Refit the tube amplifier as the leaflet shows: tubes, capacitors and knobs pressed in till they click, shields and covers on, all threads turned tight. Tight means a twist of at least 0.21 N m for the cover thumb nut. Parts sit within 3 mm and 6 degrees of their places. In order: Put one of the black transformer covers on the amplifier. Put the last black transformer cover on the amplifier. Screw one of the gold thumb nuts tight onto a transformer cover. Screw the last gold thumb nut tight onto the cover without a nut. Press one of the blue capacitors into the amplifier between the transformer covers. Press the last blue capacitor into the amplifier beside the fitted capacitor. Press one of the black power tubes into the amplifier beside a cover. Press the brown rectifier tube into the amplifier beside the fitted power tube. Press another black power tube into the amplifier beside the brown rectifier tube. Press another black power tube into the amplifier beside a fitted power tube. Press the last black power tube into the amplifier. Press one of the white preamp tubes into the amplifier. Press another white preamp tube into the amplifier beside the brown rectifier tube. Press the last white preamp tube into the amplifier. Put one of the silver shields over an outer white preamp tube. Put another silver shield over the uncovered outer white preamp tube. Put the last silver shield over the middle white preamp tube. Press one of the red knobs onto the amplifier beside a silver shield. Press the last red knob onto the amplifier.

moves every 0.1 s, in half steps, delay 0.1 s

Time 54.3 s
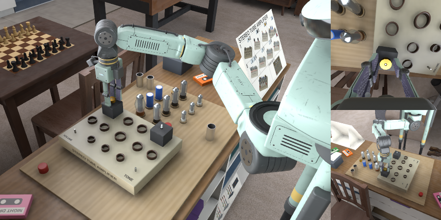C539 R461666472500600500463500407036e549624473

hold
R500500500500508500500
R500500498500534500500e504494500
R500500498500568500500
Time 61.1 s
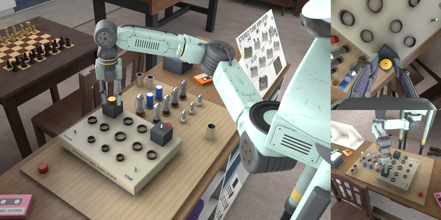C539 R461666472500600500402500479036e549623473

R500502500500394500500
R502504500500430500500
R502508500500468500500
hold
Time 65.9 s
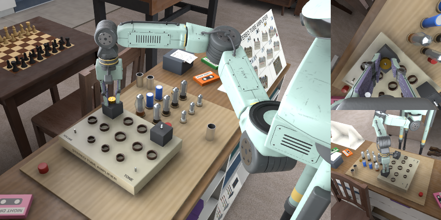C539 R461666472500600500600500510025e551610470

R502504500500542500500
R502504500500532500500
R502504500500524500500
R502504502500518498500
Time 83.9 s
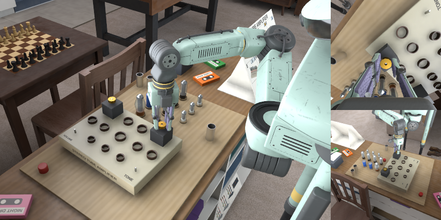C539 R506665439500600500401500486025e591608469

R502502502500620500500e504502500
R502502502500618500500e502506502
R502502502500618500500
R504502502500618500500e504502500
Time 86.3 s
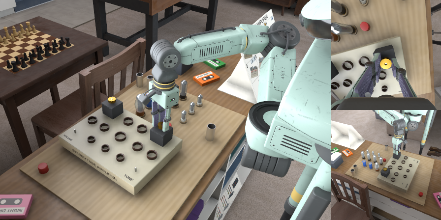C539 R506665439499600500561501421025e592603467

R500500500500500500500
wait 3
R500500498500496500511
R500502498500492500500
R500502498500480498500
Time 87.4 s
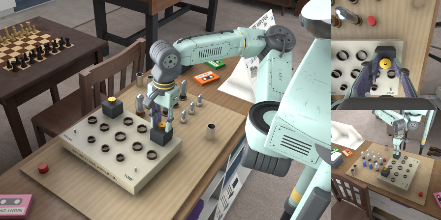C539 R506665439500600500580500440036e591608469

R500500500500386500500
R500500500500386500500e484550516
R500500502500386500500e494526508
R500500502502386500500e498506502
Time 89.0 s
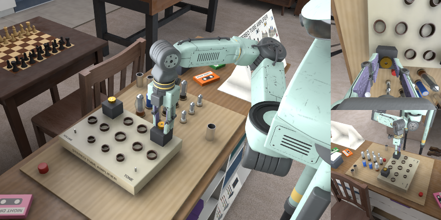C539 R506665439500600500410500545036e588620473

R498500500500388500500e500498500
R500502500500386500500e498502500
R500500500500386500500e502498500
R500500498500386500500e502502502
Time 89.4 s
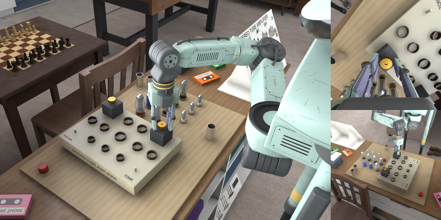C539 R506665439500600500406500467036e588620473

R500500498500386500500e502496500
R500500498500386500500e500504502
R500500500500384500500e496520506
R500500500500386500500e488538510
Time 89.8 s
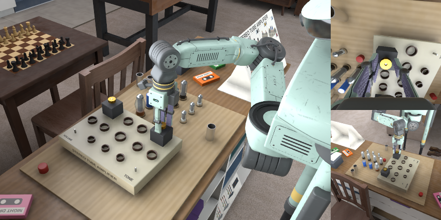C539 R506665439500600500459500409036e588620473

R500502500500394500479
R500502500500428500500e488530506
hold
R500498500500508500500
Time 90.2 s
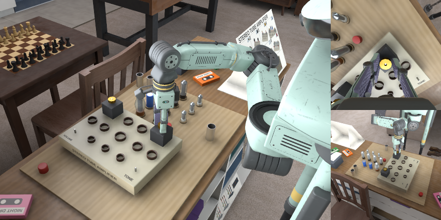C539 R506665439500600500519500402027e585627475

R500500500500534500500
R500500500500568500500e512470494
R500500500500598500500
R500500502500614500500e518448485
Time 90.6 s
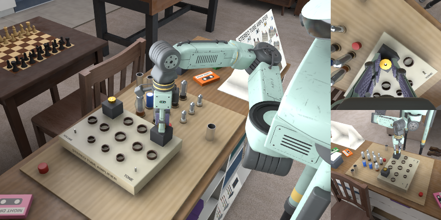C539 R506665439500600500487500401025e586625474

R500500502500616500500
R500500502500616500500e515446482
R500500502500614500500e515444480
R502500502500616500500
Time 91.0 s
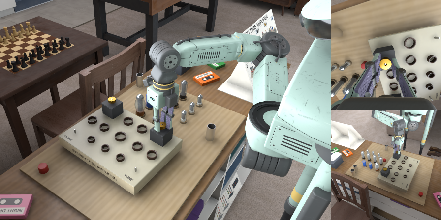C539 R506665439500600500419500441025e589615471

R502500502500618500500e504478490
R502500502500618500500e504490496
R502500502500616500500e502500500
R504500502500614500500e500504500
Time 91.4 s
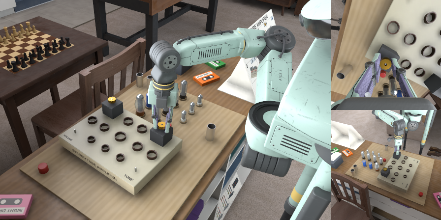C539 R505666439500600500401500510025e591608469

R504500502500618500500e502502500
R504500502500618500500e500508502
R504500500500618500500
R504500500500616498500e504502502
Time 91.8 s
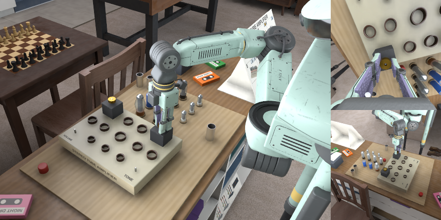C539 R505666439499600500448500585025e591609469

R504500500500614498500e500498500
R504500500498616498500e498506502
R504500500498616500500e504494496
R504500498500616500500e502500500
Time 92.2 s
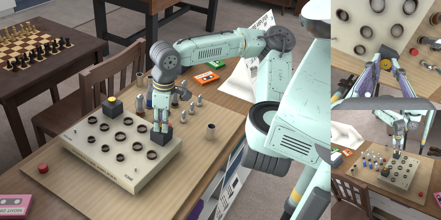C539 R506666439500600500527500596025e591608469

R504500498500616500500e500506502
R504500498498616500500e500504500
R502500498498618500500e498508502
R502500498498616500500e500506502
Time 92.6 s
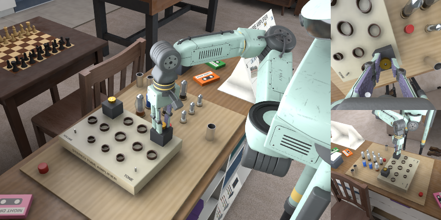C539 R506666439499600500589500546025e591608469

R502500498498616500500e498506502
R502500498498618500500e498494496
R500500498500616500500e500500500
R500500498500616500500
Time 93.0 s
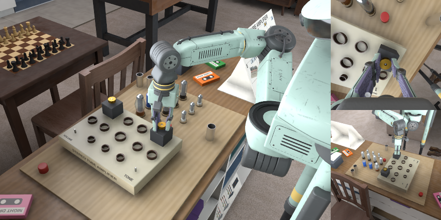C539 R506666439500600500594500467025e591608469

R500500500498610500500
R500500500500570500500
R500500500500530500500
hold
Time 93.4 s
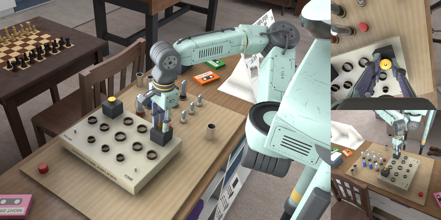C539 R506666439500600500559500419025e592603467

hold
R500500500500498500511
R500500500500494500500
R500500500500480500500
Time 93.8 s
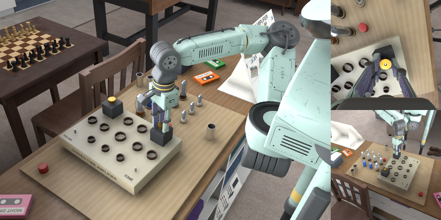C539 R506666439500600500558500418029e592603466

R500500500500464500500
R500500500500432500500
R500500500500404500500e495544520
R502500500500390500500
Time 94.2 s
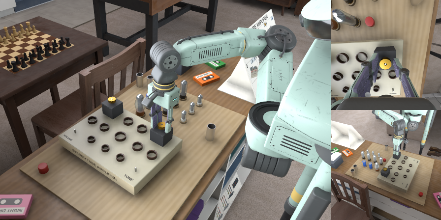C539 R506666439500600500583500443036e591608468

R502500500500386500500
R500500500500384500500e484550516
R500500500502382500500e486534510
R500500502502384500500e496512504
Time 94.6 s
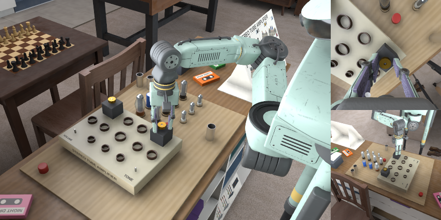C539 R506666439500600499598501521036e589618472

R500500500500386500500e496508502
R500500500500384498500e500496500
R500500500500382500500e498500500
R500500502502384500500e502492498
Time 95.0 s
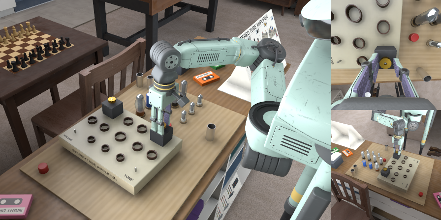C539 R506666439500600500552500585036e588620473

R500500502500386500500e500500500
R500500500500384500500e498496498
R498500500500386500500e498504502
R500500500500382500500e500498500
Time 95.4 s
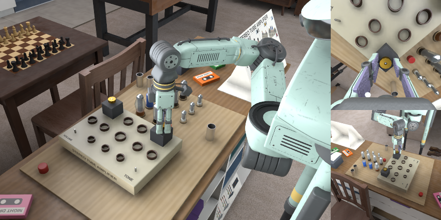C539 R506666439500600500485500599036e588620473

R500500500500382500500e498502500
R500498500500386500500e500494498
R498498500500386500500e500502502
R498500500500386500500e500496500
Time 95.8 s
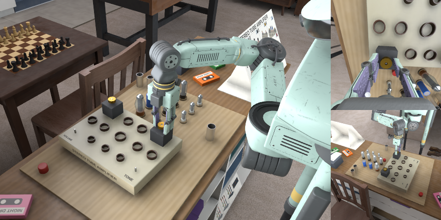C539 R506666439500600500417500556036e588620473

R498502500500384500500e498504502
R500500500500386500500e502498500
R500498498500384502500e500504500
R500500498500386500500e504496500
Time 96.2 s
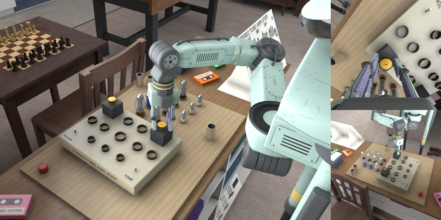C539 R506665439500600500405500469036e588620473

R500500500500384500500e500500500
R500500500500386500500e500494498
R500500500500384500500e496514504
R500500498500384500500e488530508
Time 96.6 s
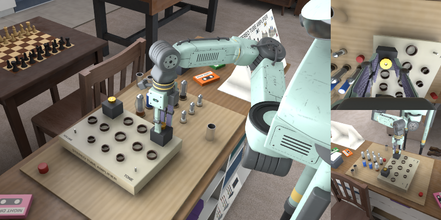C539 R506665439500600500457500409036e588620473

R500500498500390500479
R500500500500430500500
R500500500500470500500
R500500500500508500500
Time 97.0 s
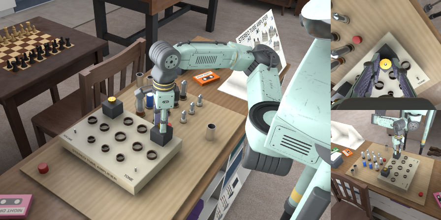C539 R506665439500600500519500402026e585627475

R500500500500534500500e506482496
R500500500500570500500
R500500500500598500500e516452488
R500500500500610500500
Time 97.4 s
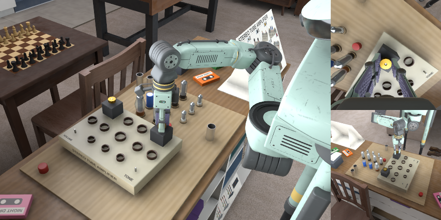C539 R506665439500600500486500401025e586624474

R500500500500616500500e516446484
R500500502500616500500e515446482
R500500502500618500500
R500500502500616500500e510468488
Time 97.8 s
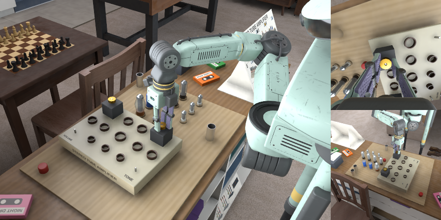C539 R506665439500600500425500434025e590613471

R502500502500616500500e506482492
R502500502500616500500e504492496
R502500502500618500500e504494496
R502500502500616500500e500506502
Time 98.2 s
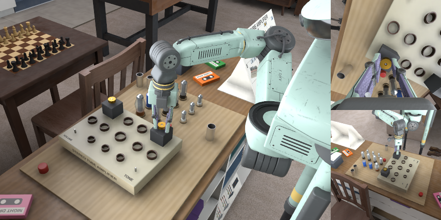C539 R506665439500600500401500510025e591608469

R502500502500616500500
R504500502500616500500e502500500
R504500502500618500500e504500500
R504500502500616500500e502508502
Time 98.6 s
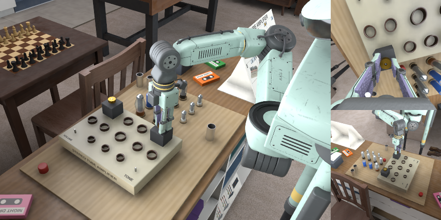C539 R505665439500600500448500586025e591608469

R504500500500616500500e502508502
R504500500498616500500e502504500
R504500500498618500500e502502500
R504500500498616500500e502494496
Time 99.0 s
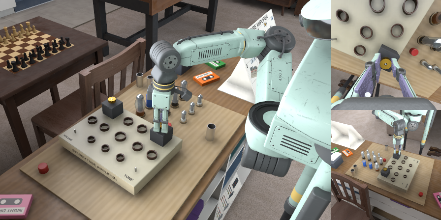C539 R506665439499600500517500598025e591608469

R504500500498616500500e502508502
R504500498498616500500e500504500
R504500498498618500500e500508502
R504500498498616500500e502498498
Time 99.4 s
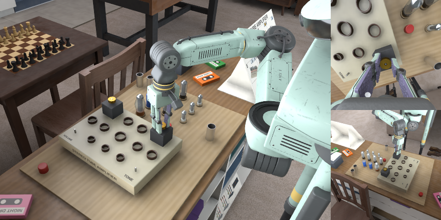C539 R506666439500600500584500555025e591608469

R502500498498616500500e502500500
R502500498498616500500e500506502
R502500498500616500500e500502500
R502500498500616500500
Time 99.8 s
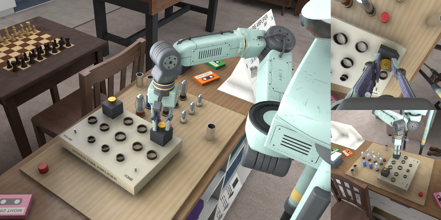C539 R506666439500600500594500466025e591608469

R500500498500608500500
R500500498500570500500
R500500498500530500500
hold
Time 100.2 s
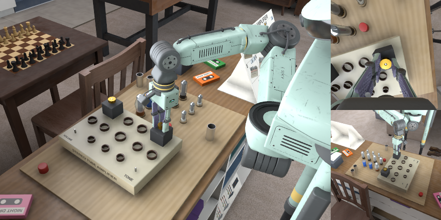C539 R506666439500600500557500418025e592603466

hold
R500500498500498500511
R500500498500494500500
R500500500500480500500
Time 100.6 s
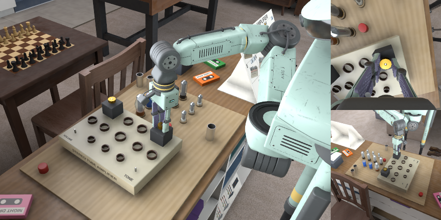C539 R506666439500600500557500418029e592603466

R500500500500462500500e498516508
R500500500500432500500
R502500500500404500500
R500500502500388500500e491554522
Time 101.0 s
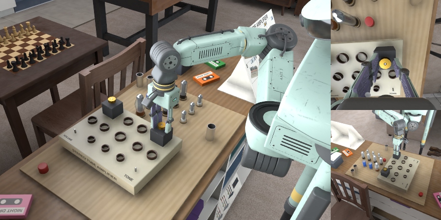C539 R506666439500600500582500442036e591606468

R500502502500384500500
R500500500500384500500
R500500500500386500500e484548514
R500500500502386500500e494512504
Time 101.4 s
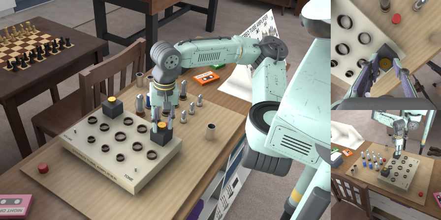C539 R506666439499600499598501520036e589618472

R500500500502386500500e496506502
R502500500502384498500e500490498
R500500502500386498500e496500500
R500500502500386500500e502494498
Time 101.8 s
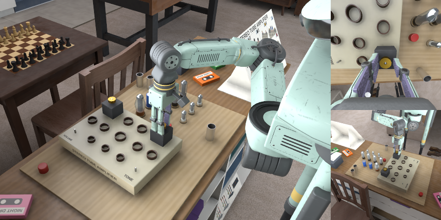C539 R506666439500600500561500579036e588621473

R498500500500386500500e500504502
R500500500500382500500e502492498
R498500500500382500500e500504502
R500500502500386500500e502494498
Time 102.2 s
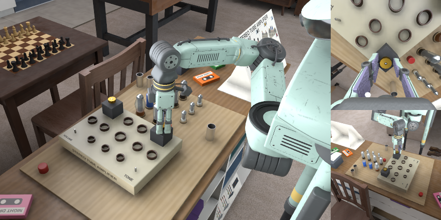C539 R506666439500600500483500599036e588620473

R500500500500384500500e498506502
R500498500500384500500e502492498
R498500498500386500500e498504502
R498500500500384500500e502496500
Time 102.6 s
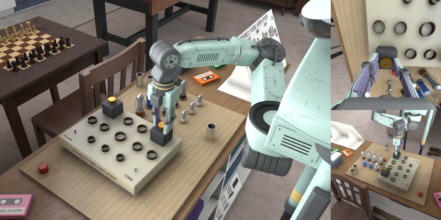C539 R506665439500600500418500557036e588620473

R498500500500386500500e498506502
R500498500500384500500e504490498
R500500498500384500500e500504502
R500500500500382500500e502492498
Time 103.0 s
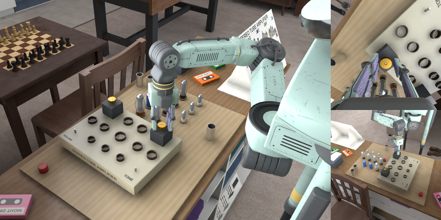C539 R506665439500600500405500469036e588620473

R500500500500384500500e500506502
R500498500500386500500e504496500
R500500498500384500500e500510504
R500500500500386500500e490524506
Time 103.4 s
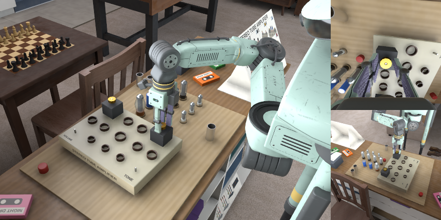C539 R506665439500600500458500409036e588620473

R500500498500392500479
R500500500500428500500
hold
R500500500500508500500e502492498
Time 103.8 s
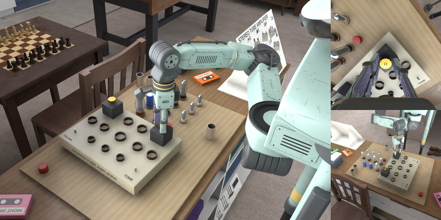C539 R506665439500600500516500401033e586626475

R500500500500534500500e508480496
R500500500500568500500
R500500502500598500500e516460490
R500500502500612500500e518450485
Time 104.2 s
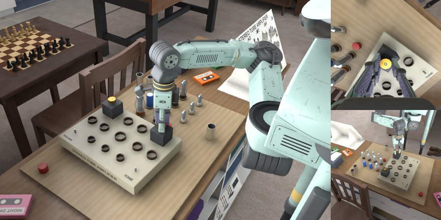C539 R506665439500600500495500400025e587623474

R500500502500616500500e517444481
R500500502500616500500
R500500502500618500500e513442478
R500500502500618500500e510462486
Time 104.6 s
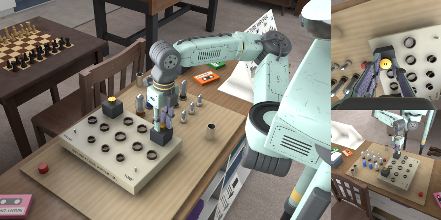C539 R506665439500600500419500442025e590613471

R502500502500618500500e504478490
R502500502500618500500e502506502
R502500502500618500500e502502500
R502500502500616500500e500506502
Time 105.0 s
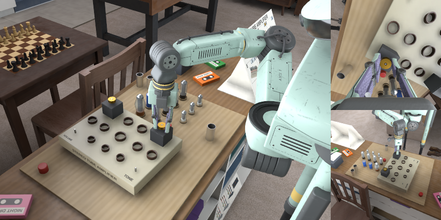C539 R505665439500600500401500510025e591608469

R504500502500614500500e502494496
R504500502500618500500e502502500
R504500502500618500500e502506502
R504500502500616498500e502500500
